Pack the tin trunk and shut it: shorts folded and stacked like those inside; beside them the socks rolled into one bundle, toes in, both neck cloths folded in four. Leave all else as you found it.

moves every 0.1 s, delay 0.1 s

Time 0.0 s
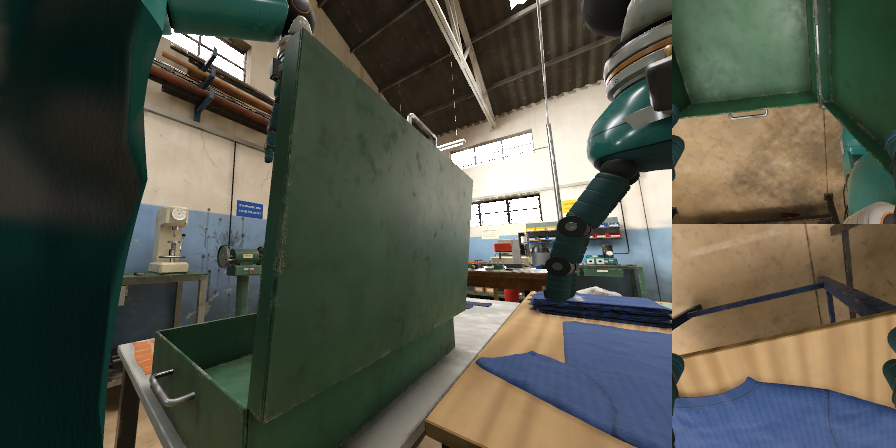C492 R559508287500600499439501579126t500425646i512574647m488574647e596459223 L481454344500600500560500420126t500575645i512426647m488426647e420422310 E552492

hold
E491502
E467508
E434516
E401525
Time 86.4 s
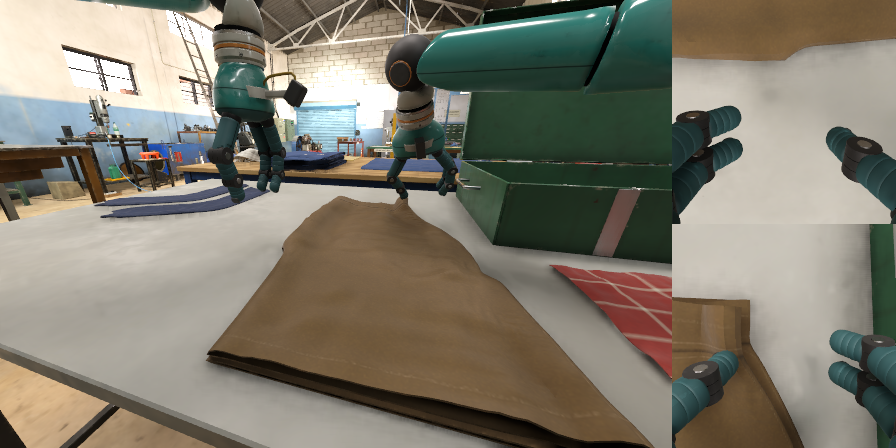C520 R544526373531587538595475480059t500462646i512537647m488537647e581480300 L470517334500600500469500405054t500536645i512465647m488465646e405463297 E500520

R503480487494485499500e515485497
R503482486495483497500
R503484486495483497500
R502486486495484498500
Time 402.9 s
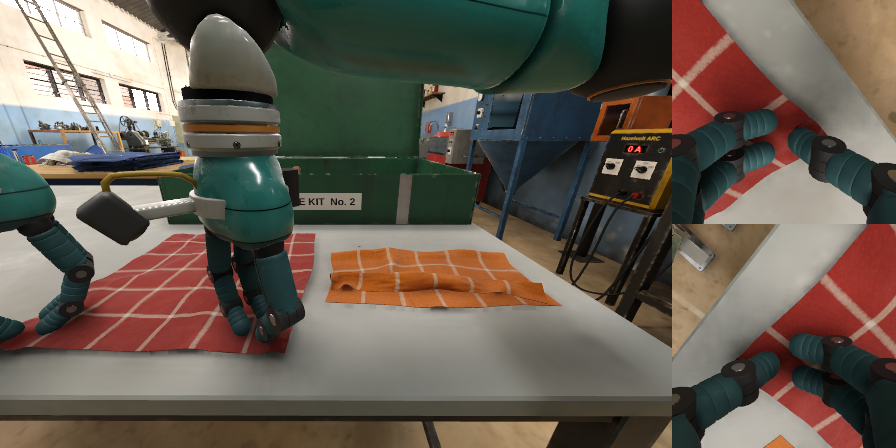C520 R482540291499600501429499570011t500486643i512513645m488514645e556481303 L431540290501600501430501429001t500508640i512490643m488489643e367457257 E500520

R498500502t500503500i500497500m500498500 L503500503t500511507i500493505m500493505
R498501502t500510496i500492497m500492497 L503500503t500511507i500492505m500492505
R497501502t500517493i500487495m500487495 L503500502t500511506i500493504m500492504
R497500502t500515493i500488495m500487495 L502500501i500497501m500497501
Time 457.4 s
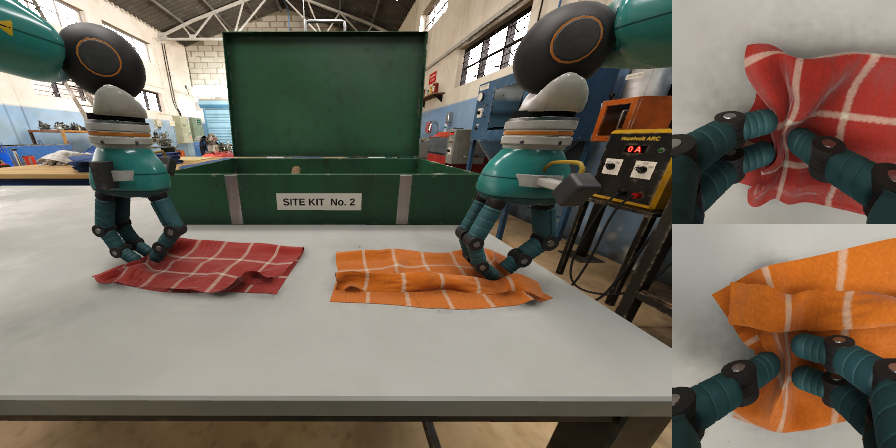C520 R551541316498600500400498505007t500489642i512513644m488512644e616466280 L433540325497600500600503493006t500511642i512488644m488487644e380463278 E500520

Lt500503502m500498501
Ri500501501 Li500498501
Ri500501501m500501501 Lt500503502m500498501
R500502500500500501500t500497501i500502501m500502501 L500501500500500501500t500504502i500497501m500498501
R499502500 L501502500t500505502i500498501m500499501
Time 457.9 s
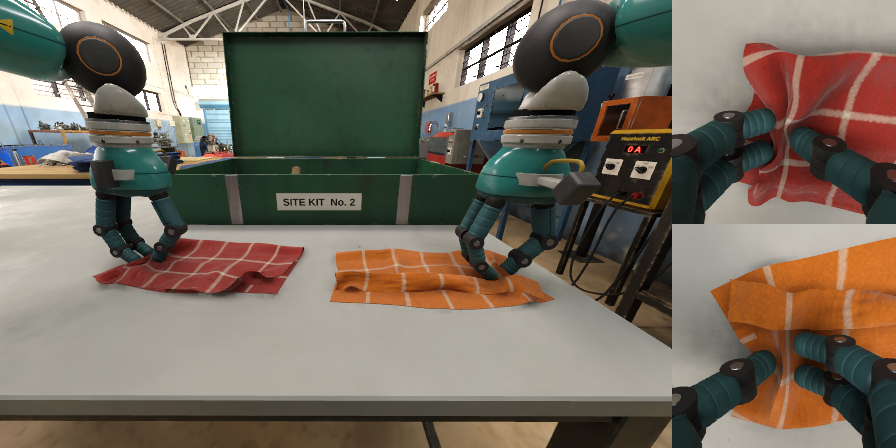C520 R551540316498600500400498505011t500486644i512514645m488514645e616466280 L433540325497600500600503493009t500512643i512487645m488485646e380463278 E500520

Rt500497502i500502502e499497501 Lt500504502m500499501
R499503500t500500501i500501501m500500501 L501503500500500501500t500503501
Rt500505499i500497499m500496499 L501504499t500498500i500504499m500504499
R499504500500500501500t500511496i500493497m500491497 L502504500t500493498i500507498m500508498
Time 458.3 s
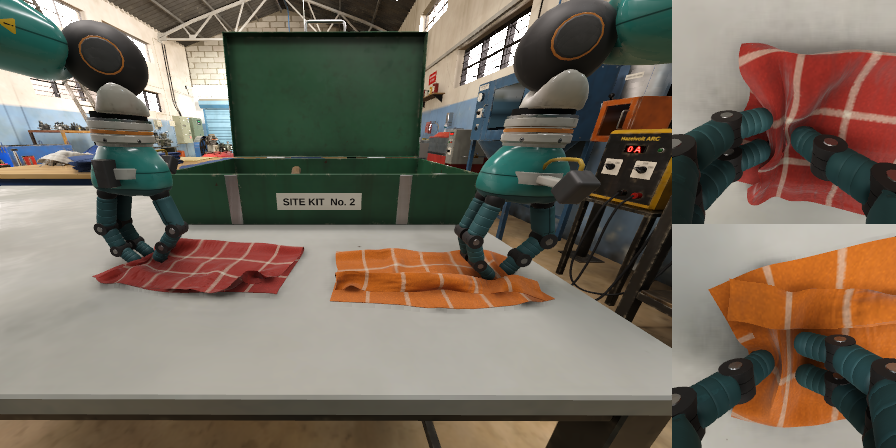C520 R551540316498600501400498505013t500485645i512514646m488515646e616465280 L434540325496600501600505493012t500513644i512485646m488484647e380463278 E500520

Rt500511495i500491497m500491497 Lt500491497i500509497m500509497
Rt500508497 L500503500500500501500t500492497i500507497m500508497
R500502500m500495499 Li500506498
Rt500506498i500495499 L501502499t500495498i500505499m500505499
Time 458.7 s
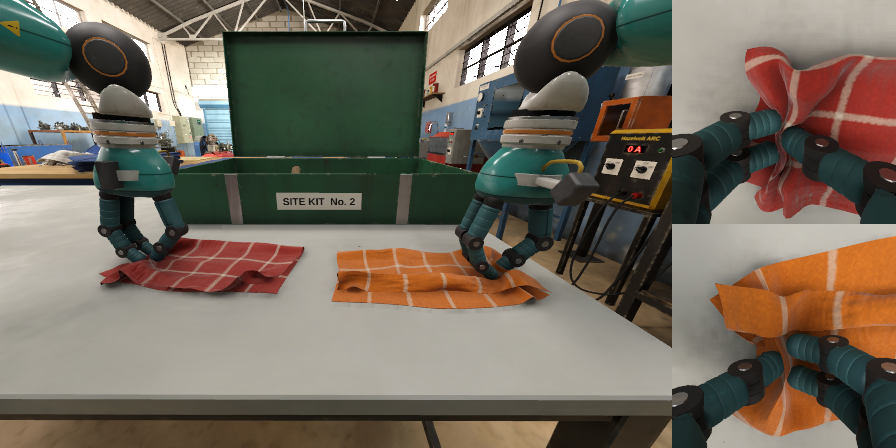C520 R550540316497600501400497505000t500492642i512509644m488509644e616465280 L434540325495600501600505494000t500507642i512491644m488491644e381464279 E500520

hold
Rt500507497m500495498
Ri500494498m500494498 Lt500494498
Li500505498m500505498
hold
Li500506498
hold
L500503500t500494497m500506498
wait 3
R500499500499500500500 L501499500
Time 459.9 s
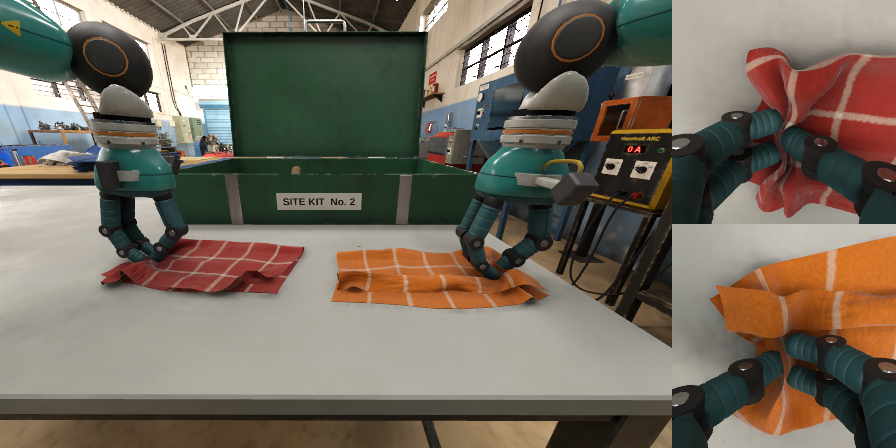C520 R550540316497600501400497505000t500492643i512509645m488508645e616465280 L434540325494600501600506494000t500507642i512491645m488491645e381464279 E500520

R499494500 L501495500
R499488501500500499500 L501488500500500499500
R498484500t500507497 L501483500500500498500
R497482500500500499500 L502482500499500498500
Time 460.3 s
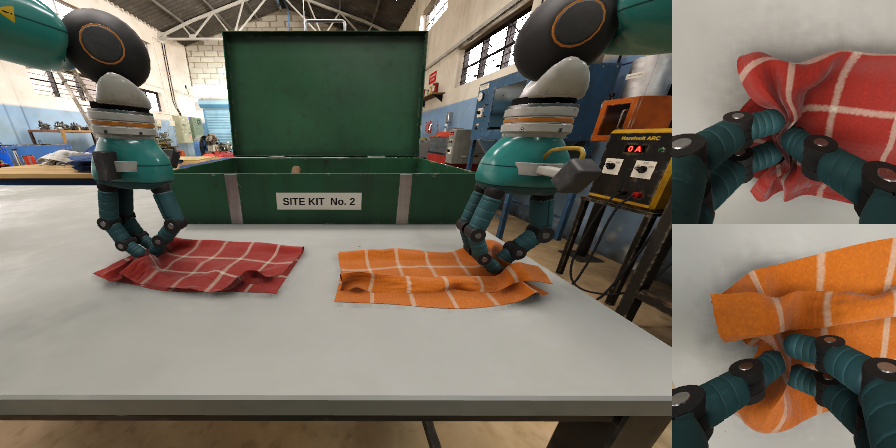C520 R550537316497600500400497505000t500492643i512508644m488508645e616464280 L435537325495600501600505493000t500507642i512492645m488492645e381463278 E500520

R497483500 L503482500t500494498
R497483500500500499500m500494498 L503483500500500498500t500494498
R497482500500500499500 L503483499
R496483500500500499500t500507497 L504483499500500498500t500494497i500505498m500505498
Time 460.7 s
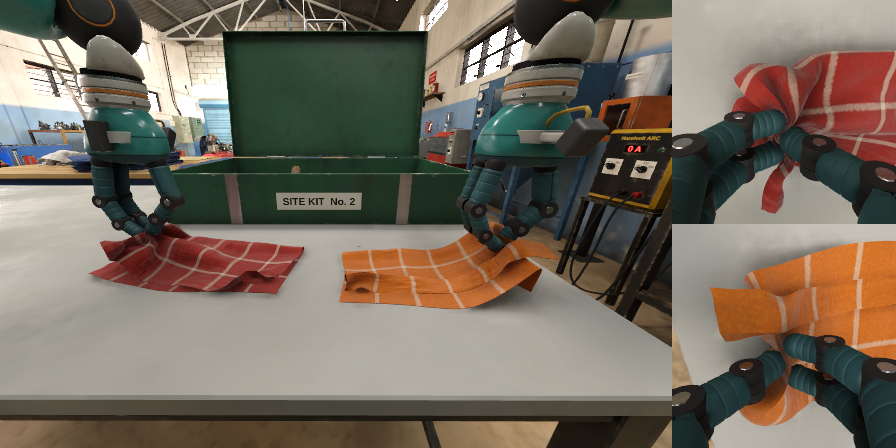C520 R548529316499600500400499505000t500493643i512508644m488508645e615461281 L436529325498600500600502494000t500506642i512493644m488493645e380460277 E500520

R496484501 L504483500i500506498
R497487501499500499500 L503487500499500499500
R498490500 L502490500
R498495500 L501495500500500499500t500493497
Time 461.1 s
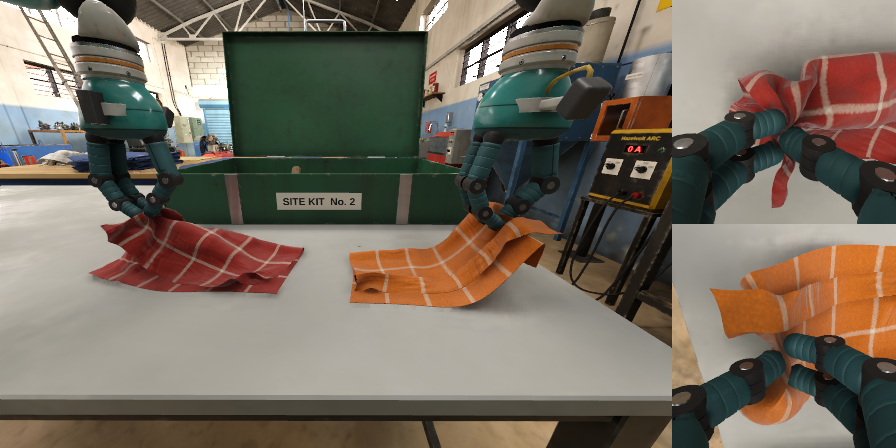C520 R547523316500600500400500505000t500493643i512508644m488508645e614459282 L437523325500600500600500493000t500506642i512493645m488493645e380457277 E500520

L501498500
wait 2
Lm500506498
hold
L499503500
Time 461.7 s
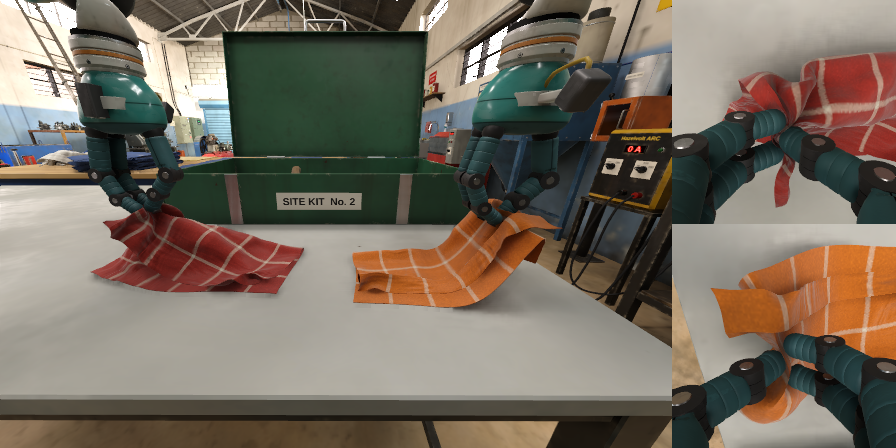C520 R547522316500600500400500505000t500493643i512508644m488508645e613458282 L438521325500600500600500493000t500506643i512493645m488493645e380457277 E500520

L497507500
L495512500500500501500
L494516500
L493518501500500501500e499502499
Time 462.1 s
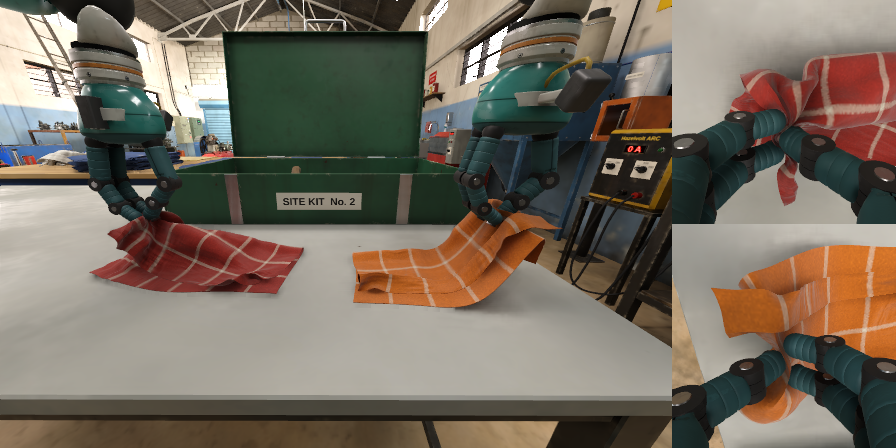C520 R547522316500600500400500505000t500493643i512508644m488508645e613458282 L436525325500600500600500493000t500506643i512493645m488493645e380458277 E500520

L493519501500500501500e499502499
L495519500e499506500
L496521499
L497516500t500494498i500505498m500505498
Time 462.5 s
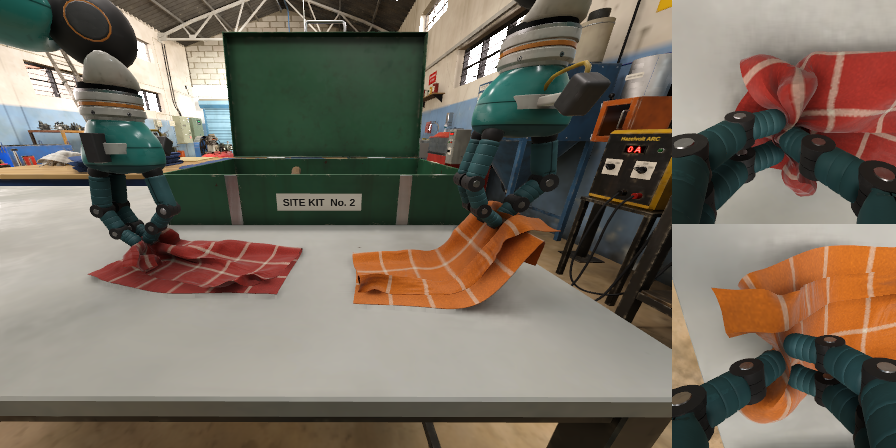C520 R547522316500600499400500505000t500493643i512508644m488508645e613458282 L434534325499600499600501493000t500506643i512493645m488493645e379460277 E500520

L498512501t500495499i500504499m500504499
L498509500t500497499i500503499m500503499
L498505500t500501500i500501500m500501500
L498502500t500509502i500494501m500494501
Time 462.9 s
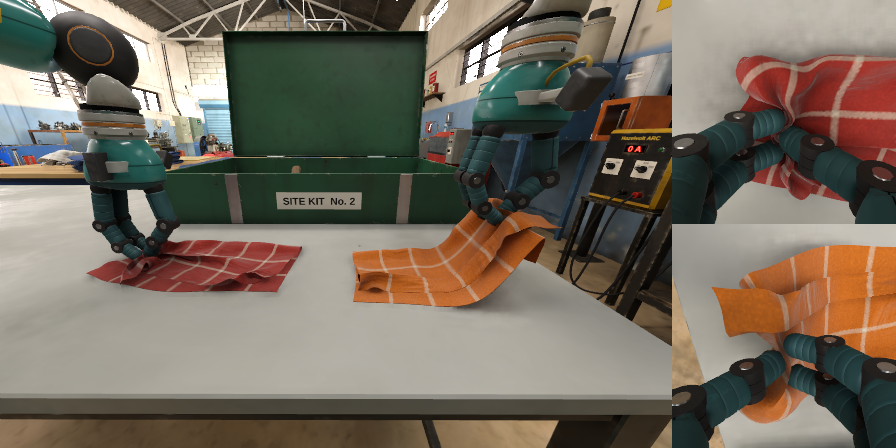C520 R547522316500600500400500505000t500493643i512508644m488508645e613458282 L433538325499600500600501493000t500506643i512492645m488493645e379462277 E500520

L498501500t500508502i500496501m500495501
L498500500t500511502i500491501m500490501
L497500500t500505501i500496501m500496501
L497500500t500508500i500492500m500492500
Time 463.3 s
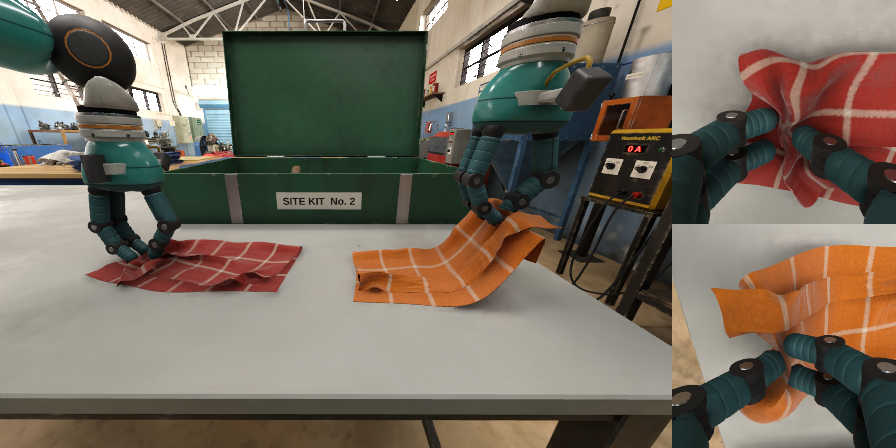C520 R547522316500600500400500505000t500493643i512508644m488508645e613458282 L432539325499600500600501493012t500515645i512486646m488486646e379462276 E500520

L497500500t500503500i500498500m500498500
L497500500t500507500i500493500m500493500
L497500500t500502500i500498500m500498500
L497498500t500506500i500493500m500493500
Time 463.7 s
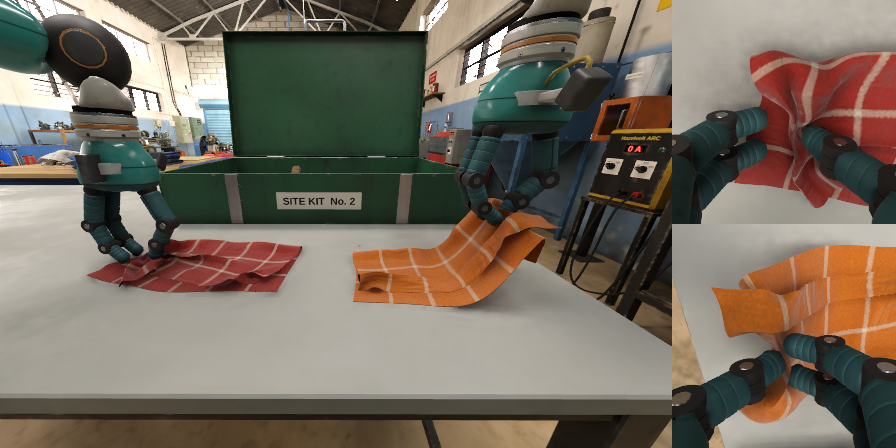C520 R547522316500600500400500505000t500493643i512508644m488508645e613458282 L430539325499600500600501493024t500522646i512480647m488480647e378462275 E500520

L497496500t500501500i500499500m500499500
L498491500t500504500i500495500m500495500
L499485500t500501500i500499500m500499500
L500480500t500503500i500496500m500496500
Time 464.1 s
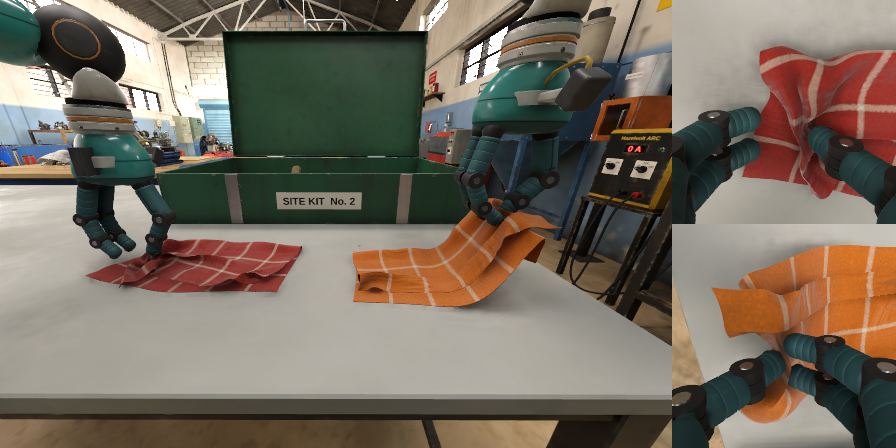C520 R547522316500600500400500505000t500493643i512508644m488508645e613458282 L429536325499600500600501493032t500525646i512476647m488476647e377461274 E500520

L499479500t500501500i500499500m500499500
L499483500t500502500i500497500m500498500
L500487500t500502500
L500492500
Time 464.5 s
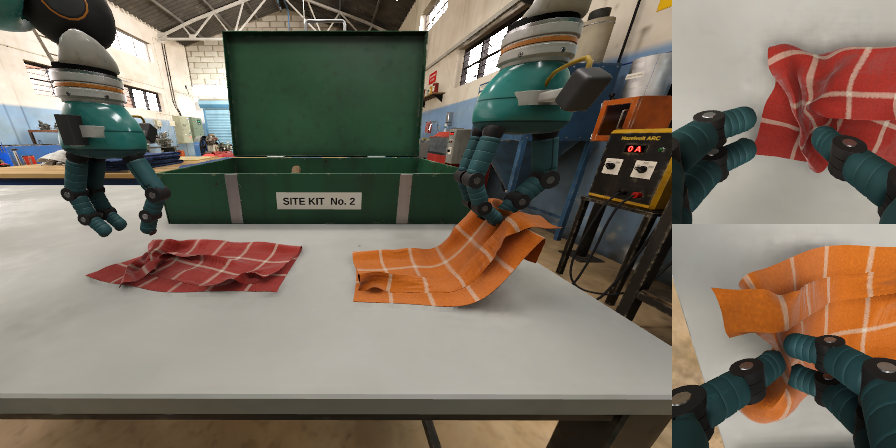C520 R547522316500600500400500505000t500493643i512508644m488508645e613458282 L429528325499600500600501493036t500527646i512474647m488474647e377458273 E500520

Lm500499500
hold
hold
L508499500
L517499499t500501500i500499500m500499500
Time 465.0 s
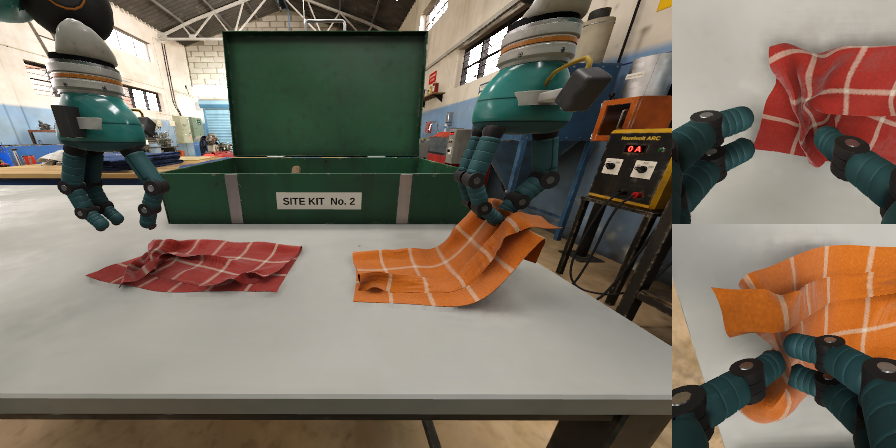C520 R547522316500600500400500505000t500493643i512508644m488508645e613458282 L429526325499600500600501493038t500528646i512473647m488473647e377458273 E500520

L527498498500501501500
L533497498t500502500i500498500m500498500e516499518
L537497497
L537497497t500502500i500498500m500498500
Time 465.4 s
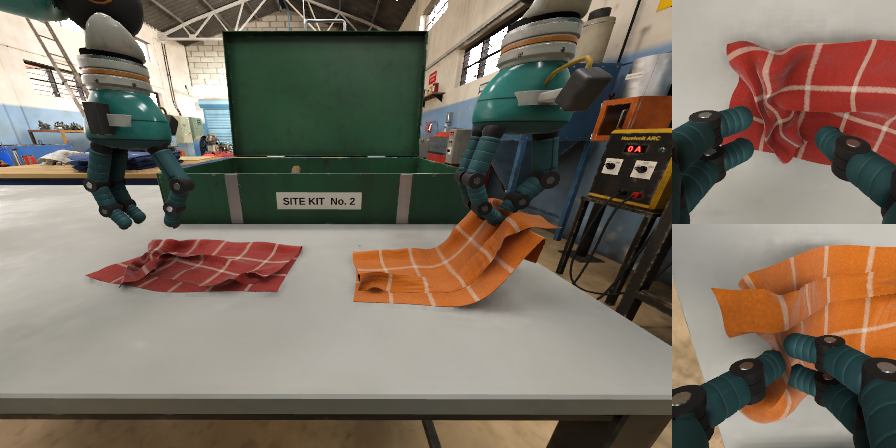C520 R547522316500600500400500505000t500493643i512508644m488508645e613458282 L439526324498600500600502492040t500529646i512472647m488472647e382458279 E500520

L537497497500501500500
L537498497
L537501497501501500500m500499500
L536503497501502500500t500501500i500499500m500499500
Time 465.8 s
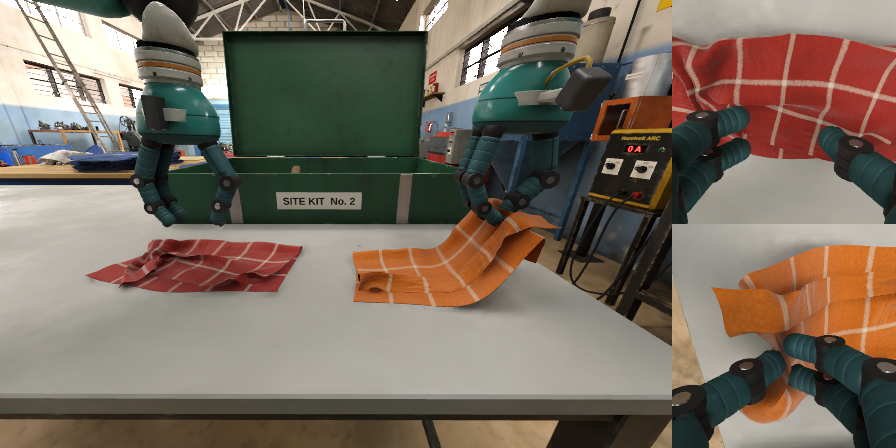C520 R547522316500600500400500505000t500493643i512508644m488508645e613458282 L455524323498600500600502492044t500531646i512470647m488471647e391459288 E500520

L536505496500502501500
L535506496500502501500e527503516
L529505496e523501512
L520503497
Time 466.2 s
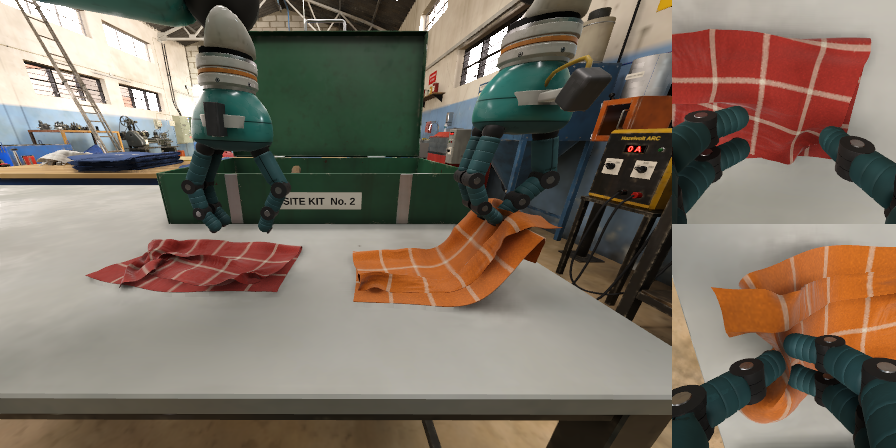C520 R547522316500600500400500505000t500493643i512508644m488508645e613458282 L471526321497600500599503489045t500532646i512469647m488470647e403461295 E500520

L511502499
hold
hold
hold
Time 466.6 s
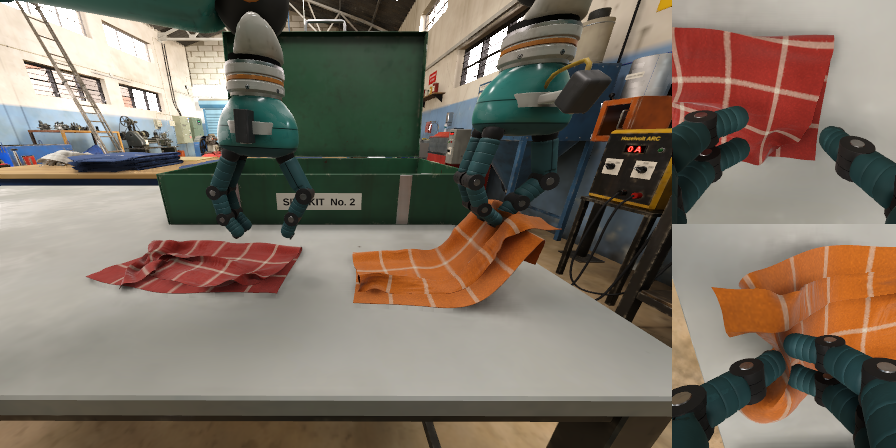C520 R547522316500600500400500505000t500493643i512508644m488508645e613458282 L477528320497600500599503489045t500532646i512469647m488470647e407462298 E500520

L500503500500501500500m500499500
L501506500t500501500i500499500
L502510501500501500500
L502513501500502500500m500499500
L502514501
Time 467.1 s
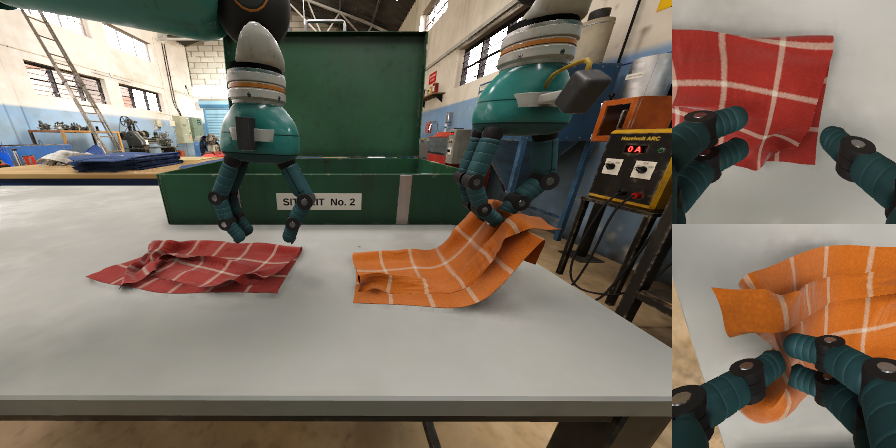C520 R547522316500600500400500505000t500493643i512508644m488508645e613458282 L477530320497600500599503487046t500532646i512469647m488469647e408463298 E500520

L502513501500501500500
L502511501500501500500
L502508501
L501506501500501500500
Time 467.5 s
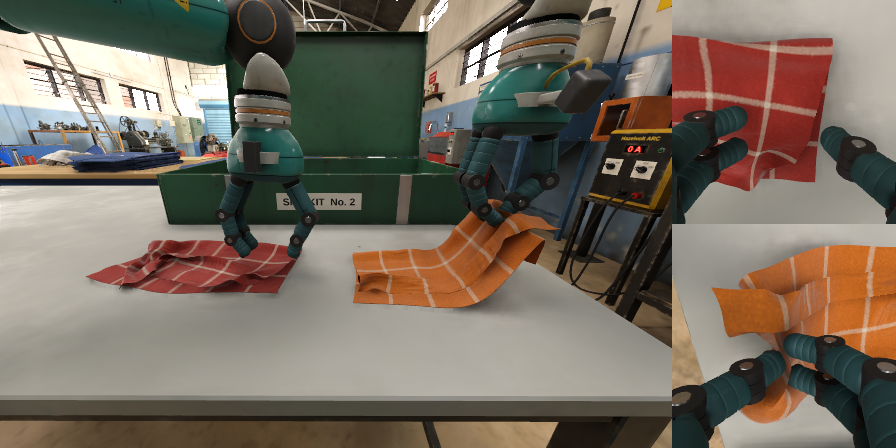C520 R547522316500600500400500505000t500493643i512508644m488508645e613458282 L478535321497600500599503485047t500533646i512469647m488469647e409466298 E500520

L500505500
L500507500
L500508500
L500507500
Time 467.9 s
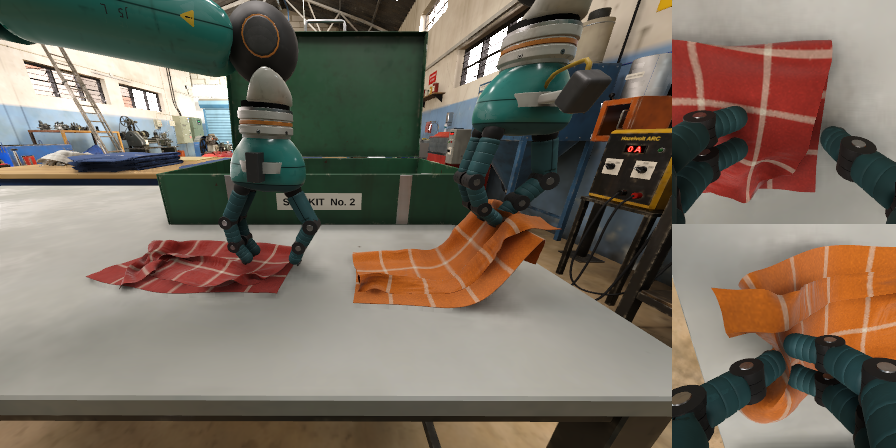C520 R547522316500600500400500505000t500493643i512508644m488508645e613458282 L478538321497600500599503484047t500533646i512469647m488469647e410468299 E500520

L500504500
L499504500
L499504500500500501500
hold
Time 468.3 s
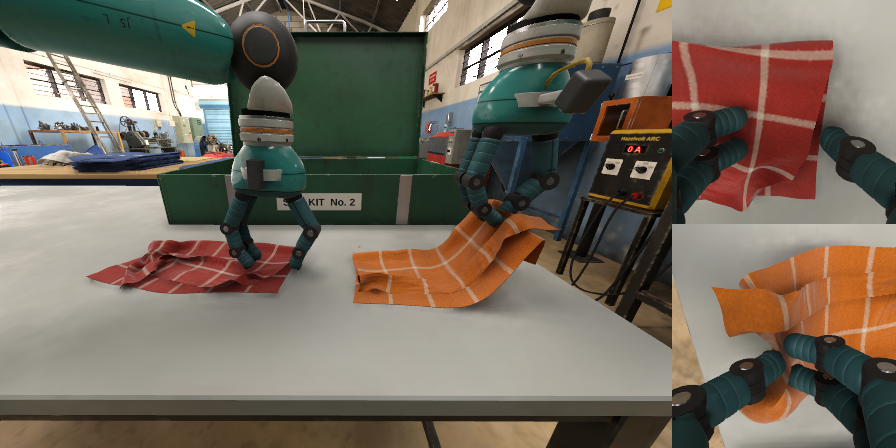C520 R547522316500600500400500505000t500493643i512508644m488508645e613458282 L478540321497600500599503484046t500532645i512469647m488469647e409469299 E500520

Lt500502501
Lt500501501i500501500m500501500
hold
L498504500t500498501i500503500m500503500
L497504501t500497499i500503499m500503499
L496504501t500492499i500506499m500506499
L495504501t500487497i500509498m500509498
L495503500t500490498i500507499m500507499
